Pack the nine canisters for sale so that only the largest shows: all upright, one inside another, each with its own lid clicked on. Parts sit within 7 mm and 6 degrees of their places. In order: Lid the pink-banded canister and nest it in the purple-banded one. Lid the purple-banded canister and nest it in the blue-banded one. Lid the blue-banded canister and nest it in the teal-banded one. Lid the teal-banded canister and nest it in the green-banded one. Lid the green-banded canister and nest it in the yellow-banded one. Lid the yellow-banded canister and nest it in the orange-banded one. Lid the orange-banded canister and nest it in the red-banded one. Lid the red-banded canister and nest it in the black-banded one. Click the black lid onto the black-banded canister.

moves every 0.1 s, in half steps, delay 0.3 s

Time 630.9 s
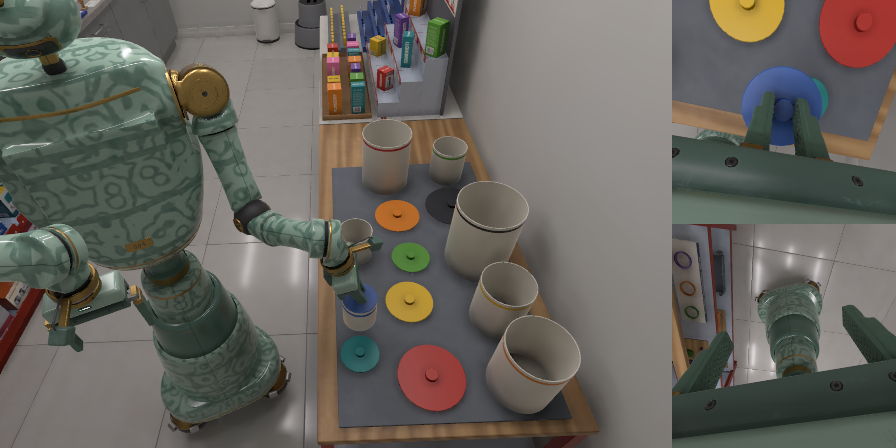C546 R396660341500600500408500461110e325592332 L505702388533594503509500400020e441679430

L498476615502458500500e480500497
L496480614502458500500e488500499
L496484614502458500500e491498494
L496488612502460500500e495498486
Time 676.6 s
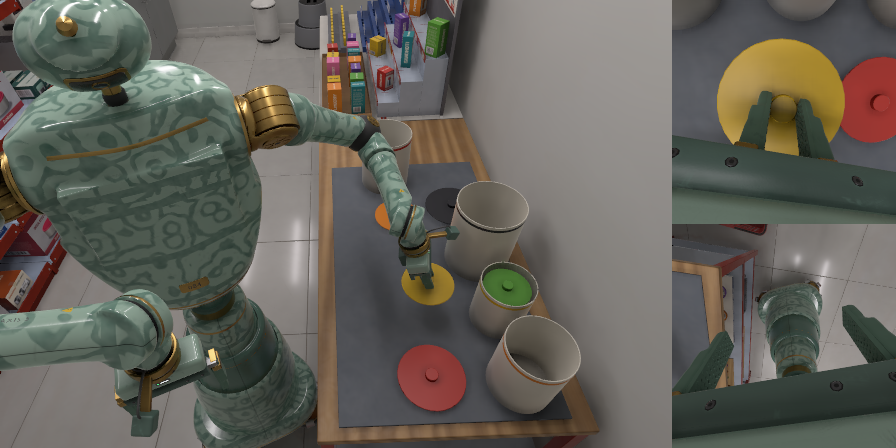C546 R435660312500600500408500461110e364592303 L551708400533594495485500401026e512648471

L607484482
L610500493
L608508505
L592514511
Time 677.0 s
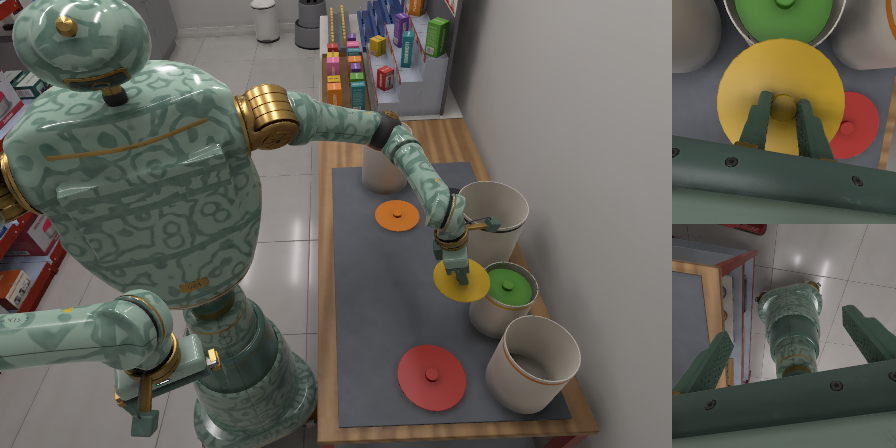C546 R435660312500600499408500461110e364592303 L569697393533594496485500401026e523640462

L573514513
L541510510
hold
hold
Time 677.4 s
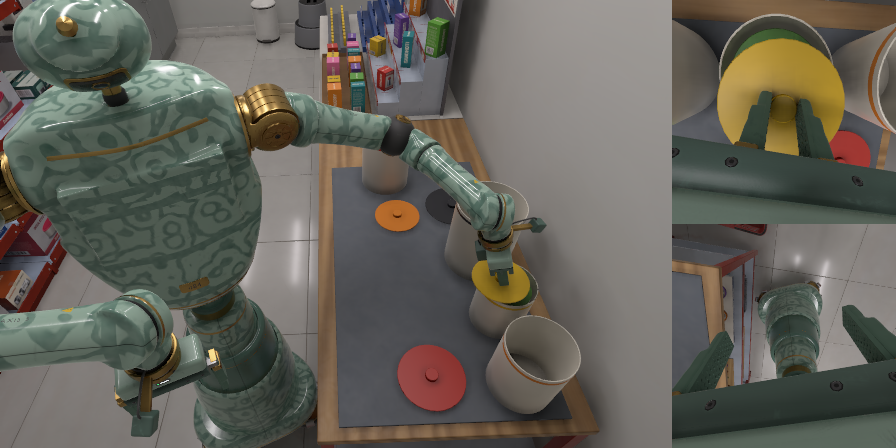C546 R435660312500600499408500461110e363592303 L590698393533594495485500401026e529638452

hold
hold
hold
hold
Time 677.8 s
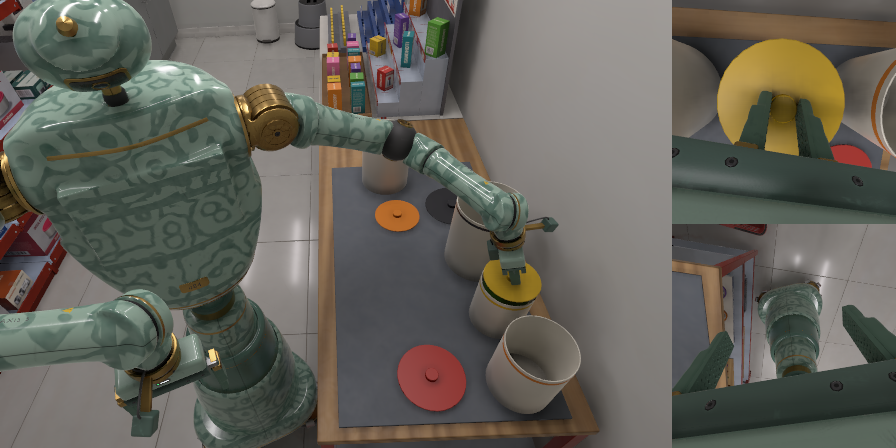C546 R435660312500600499408500461110e363592303 L596700394534594495485500401026e529639450

L500500500
hold
hold
hold
L498508500
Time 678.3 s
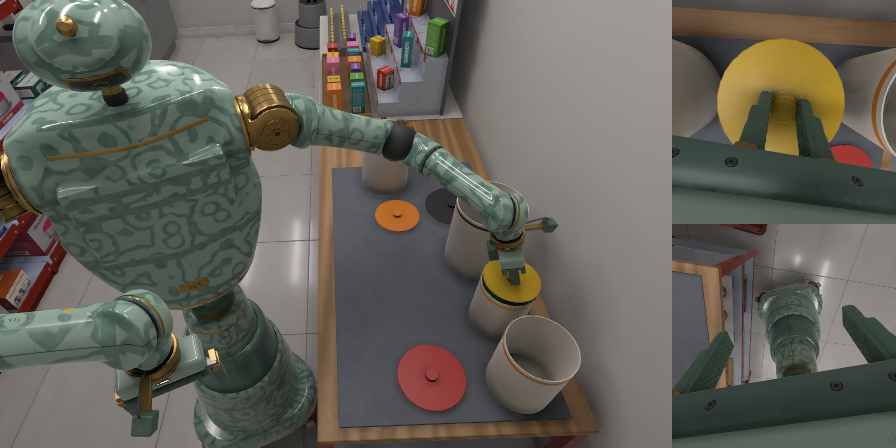C546 R435660312500600500408500461110e364592303 L596700394533594495485500401026e529639450

L498516501502500500500
L498518500
L500514500
L500514502
L498514501
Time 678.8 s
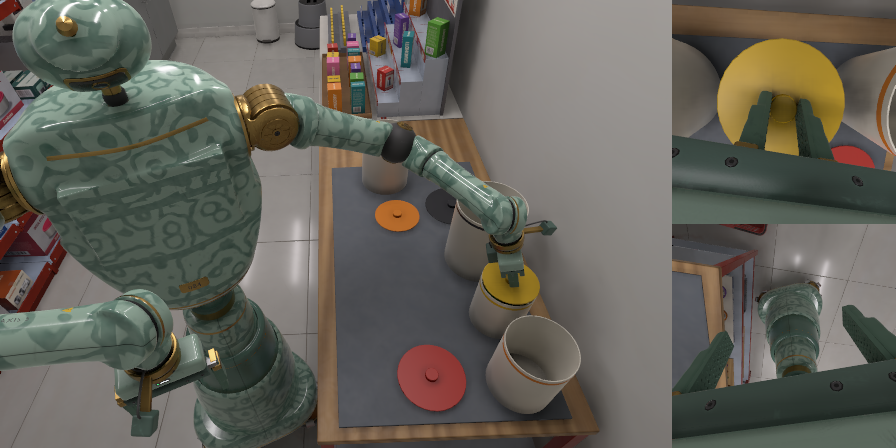C546 R435660312500600499408500461110e364592303 L596702394533594496485501401026e529640449

L498520501
L498526501
L500526502
L500524502
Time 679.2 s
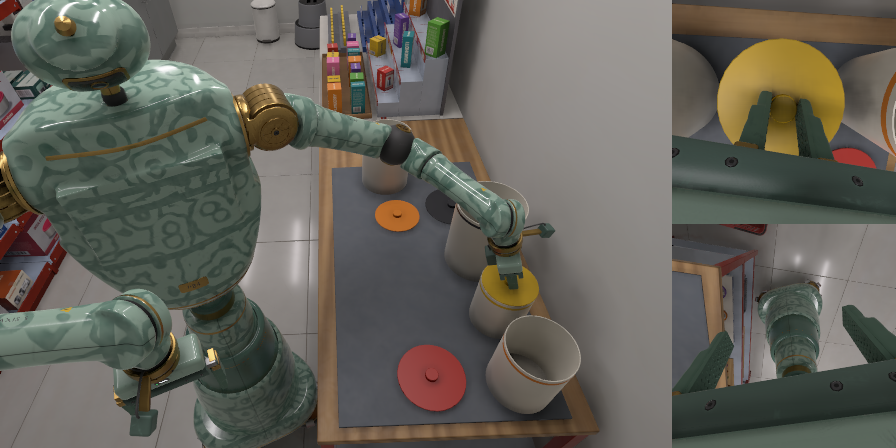C546 R434660312500600499408500461110e364592303 L596704394534594496485501401026e529642449

L500514502
L500504502
L500494500
L500484500
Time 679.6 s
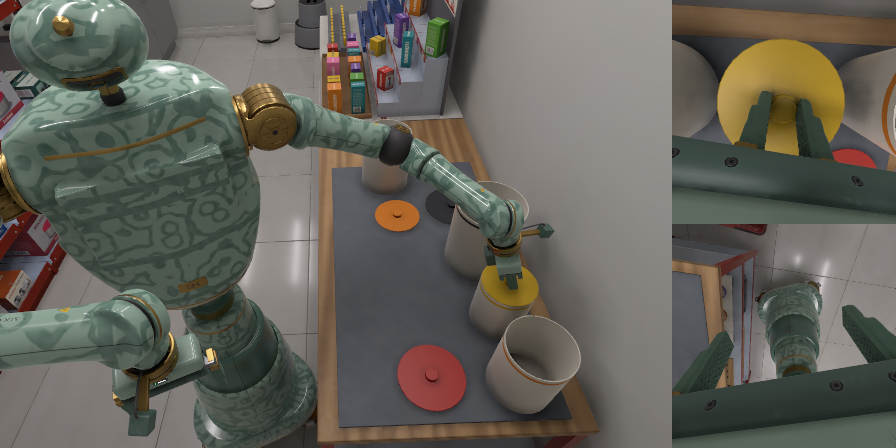C546 R434660312501600499408500461110e364592303 L595704394535594496485501401026e529642448

L498476500
L498472500
hold
L498488501
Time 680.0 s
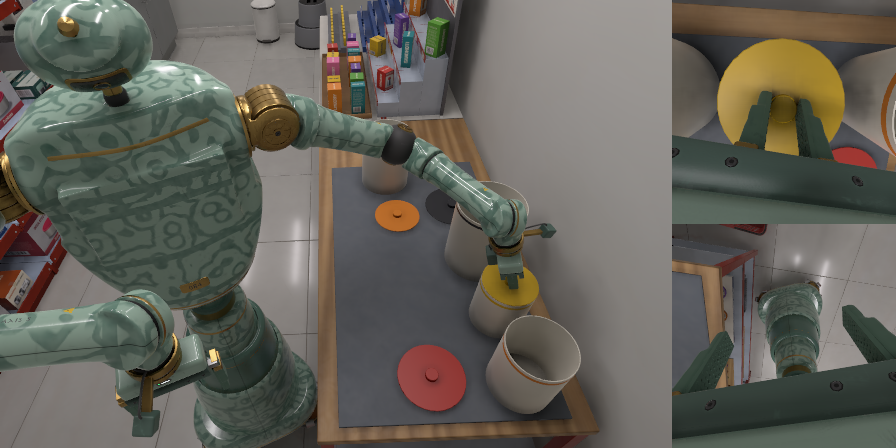C546 R435660312500600500408500461110e363592303 L596703394533594496485501401026e529641449

hold
hold
hold
hold
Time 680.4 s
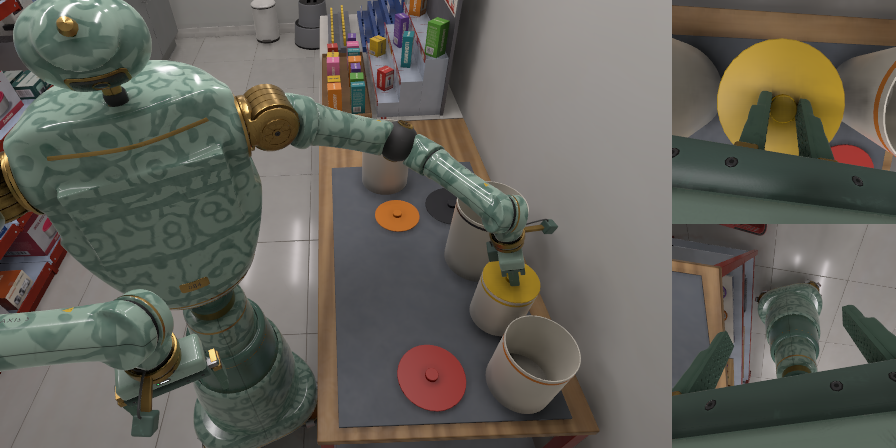C546 R435660312500600500408500461110e363592303 L596700394533594496485501401026e530640450

hold
L498494501
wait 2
L500494500
hold
L498482500
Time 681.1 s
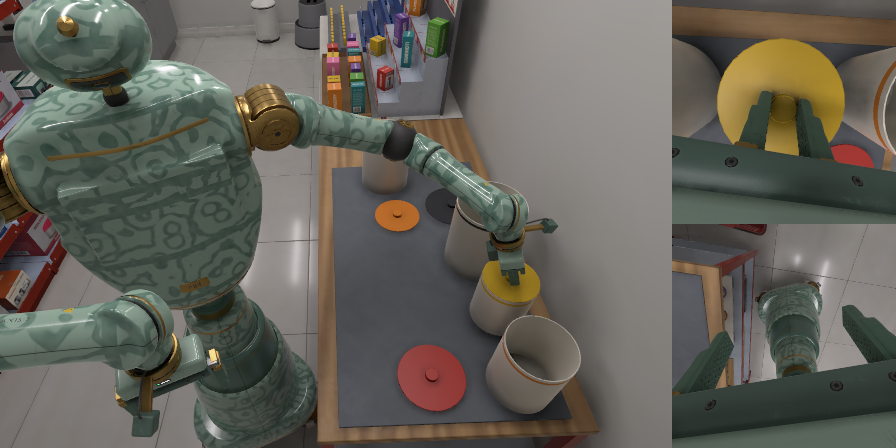C546 R435660312500600500408500461110e364592303 L595700394533594496485501401026e530639450

L499460498
L503430495498502500500
L506406491
L507392489500502500500
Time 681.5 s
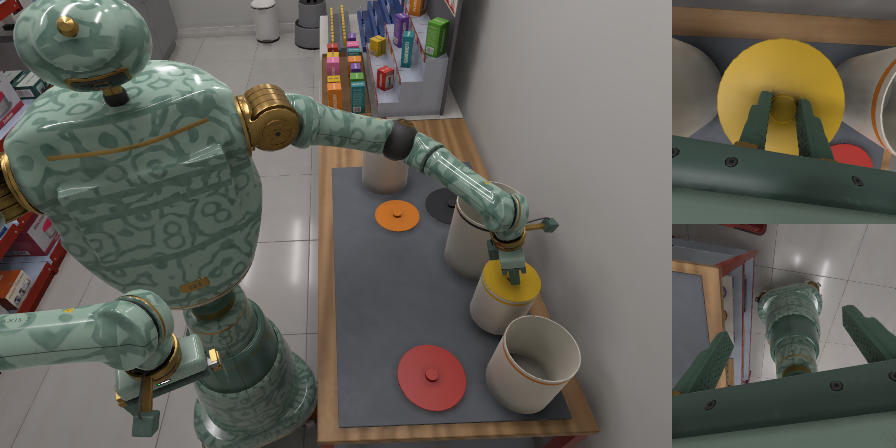C546 R435660312500600500408500461110e364592303 L596698394533594496485501401026e530639450

L507384489500502500500
L507380489500504498500
L507382487e517436490
L510398484498504500500e512458482
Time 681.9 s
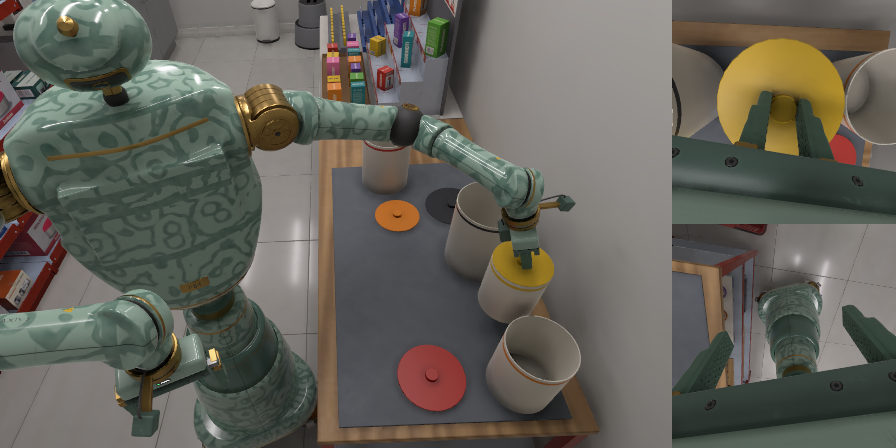C546 R435660312500600500408500461110e364592303 L597680392532595495483501401026e533630451

L513424478498506500500e509492469
L517446471499508498500e509520453
L522466450499512498500e509536424
L524482425498516500500e507536399
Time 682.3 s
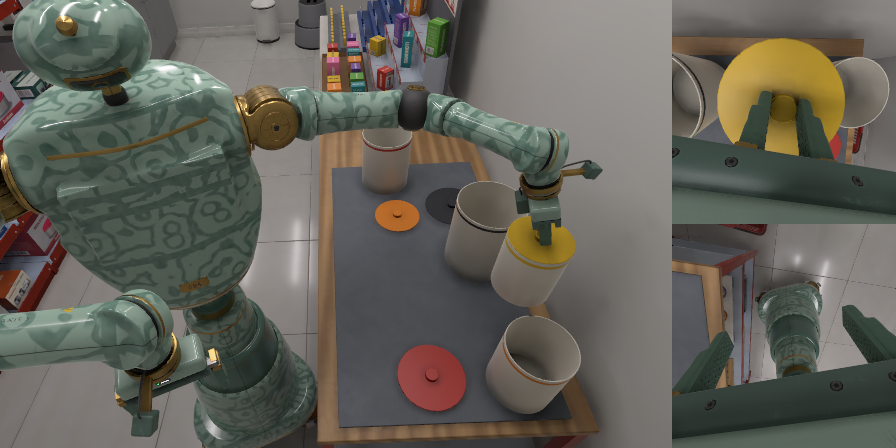C546 R435660312500600499408500461110e364592303 L599658389532595494480500402026e537618448

L515496401498520500500e503524390
L502504387499522498500
L486506392499524498500
L473506403498522500500
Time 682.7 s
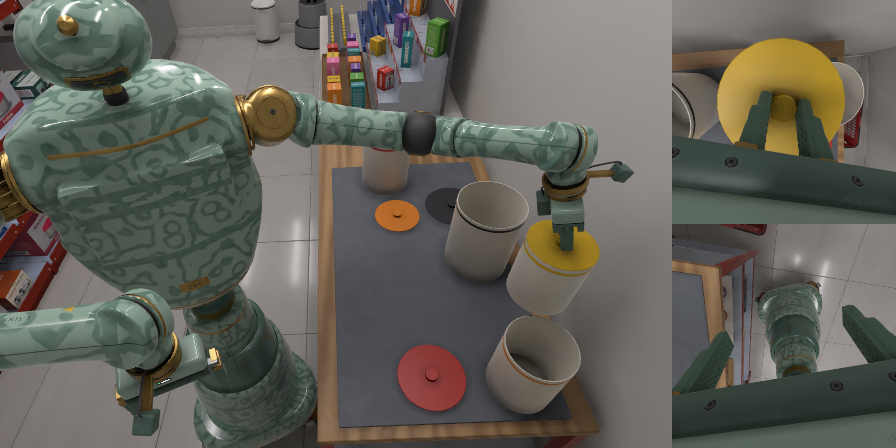C546 R435660312500600499408500461110e364592303 L604653376531595491471500404026e538624433

L469504423498518500500
L471504446498512500500
L480500471498508500500
L490498489
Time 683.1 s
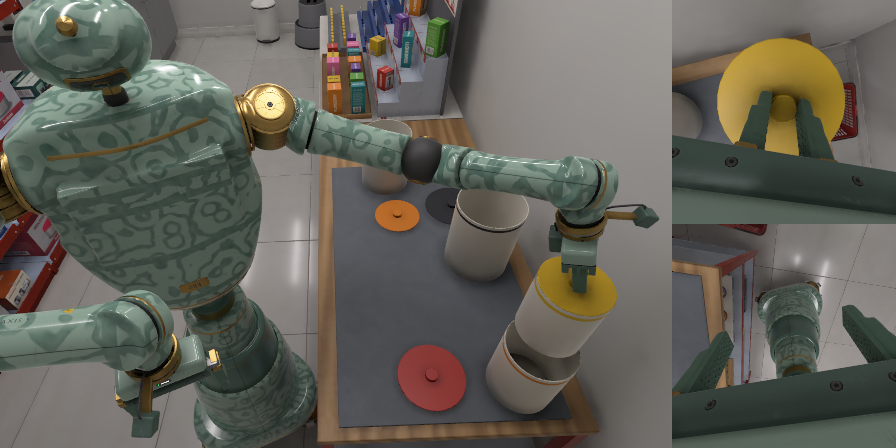C546 R435660312500600499408500461110e364592303 L600655354529594486456500410026e537626414

hold
hold
hold
L498496500502500500500
L498500500504500501500
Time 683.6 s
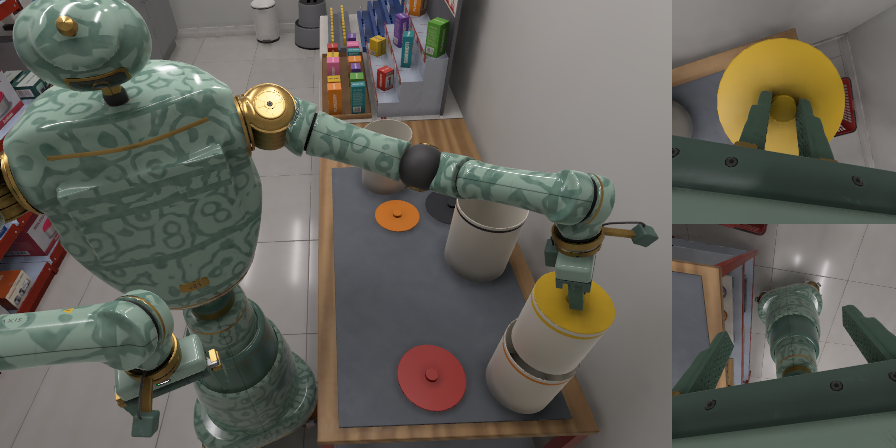C546 R435660312500600500408500461110e364592303 L597656349529594483451499413026e536627409

L498504500
L498510500
L498520501
L498534501
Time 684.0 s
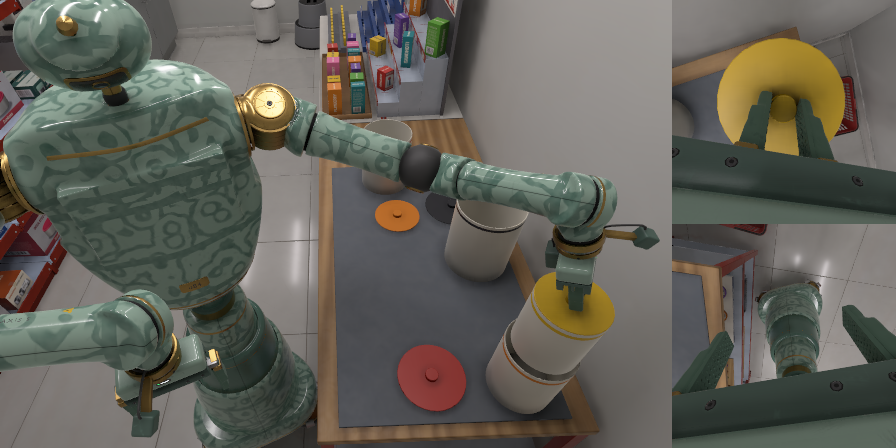C546 R435660312500600500408500461110e364592303 L597657348528595485451501413026e536627408

L498552501
L498568501
L496582501
L498590501
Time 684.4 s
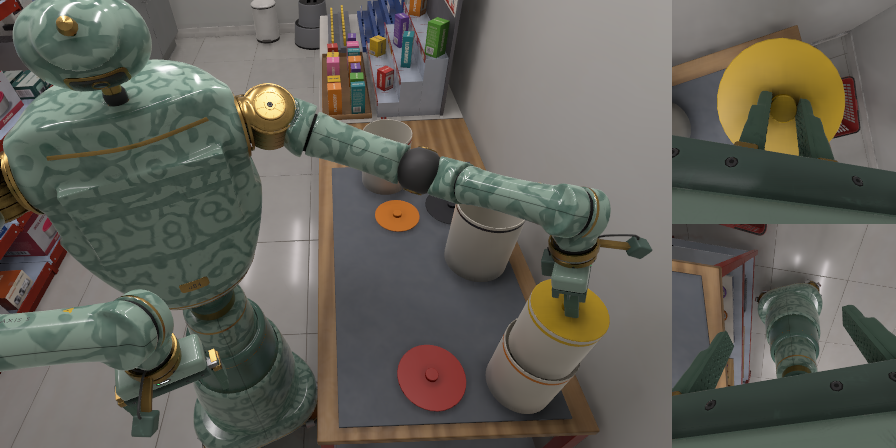C546 R435660312500600500408500461110e364592303 L598663348529595485451501413026e535629409

L498594501
L498592501
L496580501
L497566503
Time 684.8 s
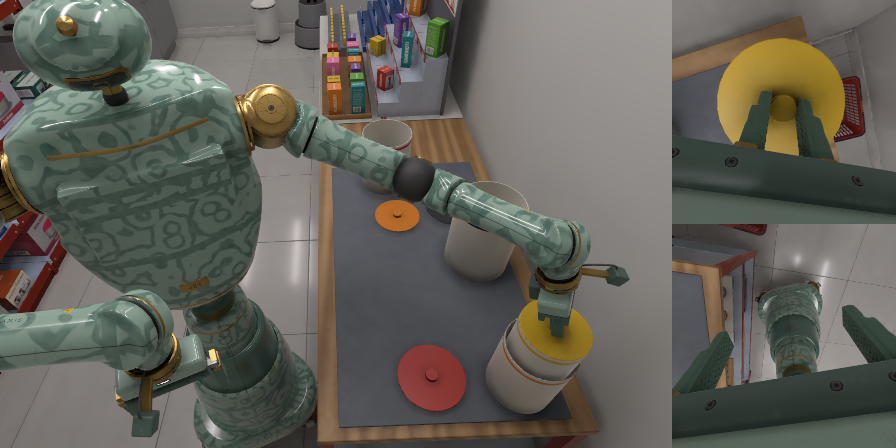C546 R435660312500600500408500461110e363592303 L597682348528595485451501413026e533635410

L498546501
L498530501
L496510501
L498500501
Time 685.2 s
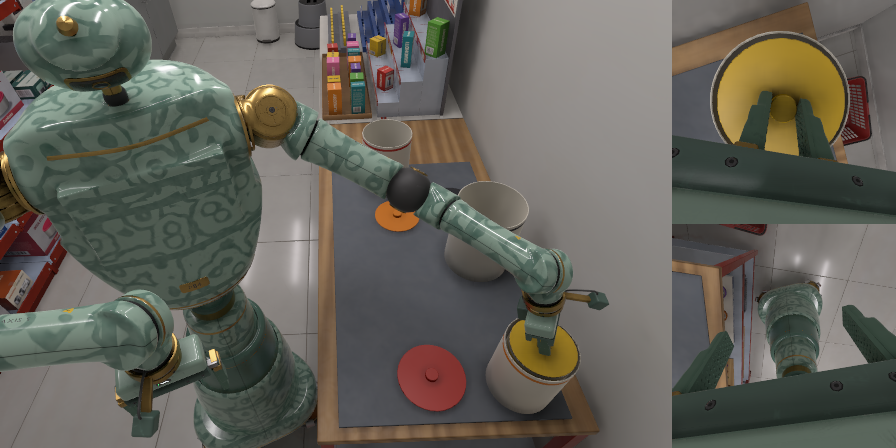C546 R435660312500600500408500461110e363592303 L597699349529595485451501413026e531641409

hold
hold
L498494501
hold
